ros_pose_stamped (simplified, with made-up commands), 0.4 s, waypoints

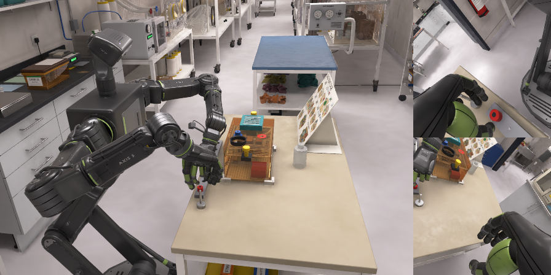R 413 -311 1112, -1 0 -100, 65 76 0, 38, tips 15 20 124, 21 74 125, 4 73 125, -12 74 122, -28 76 109. L 323 43 897, 0 0 -100, 38 93 0, 38, tips 15 -20 124, 24 -73 125, 6 -73 125, -10 -40 66, -21 -39 59. Base. Camera 625 -1154 1665, -20 88 -44, 98 19 -5
right_pose: {position: {x: 0.4126, y: -0.3111, z: 1.1119}, orientation: {x: -0.346, y: -0.938, z: 0.001, w: 0.003}}
right_gripper: {position: 0.0383}
right_thumb: {thumb_x: 0.0150, thumb_y: 0.0201, thumb_z: 0.1243}
right_index: {index_x: 0.0211, index_y: 0.0736, index_z: 0.1252}
right_middle: {middle_x: 0.0040, middle_y: 0.0732, middle_z: 0.1254}
right_ring: {ring_x: -0.0123, ring_y: 0.0738, ring_z: 0.1220}
right_little: {little_x: -0.0276, little_y: 0.0759, little_z: 0.1088}
left_pose: {position: {x: 0.3231, y: 0.0432, z: 0.8967}, orientation: {x: -0.192, y: -0.981, z: 0.000, w: 0.002}}
left_gripper: {position: 0.0379}
left_thumb: {thumb_x: 0.0149, thumb_y: -0.0201, thumb_z: 0.1238}
left_index: {index_x: 0.0240, index_y: -0.0728, index_z: 0.1255}
left_middle: {middle_x: 0.0063, middle_y: -0.0731, middle_z: 0.1250}
left_ring: {ring_x: -0.0100, ring_y: -0.0403, ring_z: 0.0657}
left_little: {little_x: -0.0211, little_y: -0.0394, little_z: 0.0594}
base: {forward: 0.0000, left: 0.0000, turn_left: 0.000}

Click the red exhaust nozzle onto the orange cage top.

right_pose: {position: {x: 0.4122, y: -0.3105, z: 1.1121}, orientation: {x: -0.346, y: -0.938, z: 0.001, w: 0.003}}
right_gripper: {position: 0.0385}
right_thumb: {thumb_x: 0.0146, thumb_y: 0.0200, thumb_z: 0.1242}
right_index: {index_x: 0.0209, index_y: 0.0740, index_z: 0.1252}
right_middle: {middle_x: 0.0043, middle_y: 0.0736, middle_z: 0.1257}
right_little: {little_x: -0.0275, little_y: 0.0755, little_z: 0.1097}
left_pose: {position: {x: 0.3227, y: 0.0423, z: 0.8546}, orientation: {x: -0.200, y: -0.980, z: -0.001, w: 0.000}}
left_gripper: {position: 0.0380}
left_thumb: {thumb_x: 0.0150, thumb_y: -0.0199, thumb_z: 0.1239}
left_index: {index_x: 0.0239, index_y: -0.0729, index_z: 0.1255}
left_middle: {middle_x: 0.0062, middle_y: -0.0732, middle_z: 0.1250}
left_ring: {ring_x: -0.0101, ring_y: -0.0402, ring_z: 0.0657}
left_little: {little_x: -0.0215, little_y: -0.0393, little_z: 0.0589}
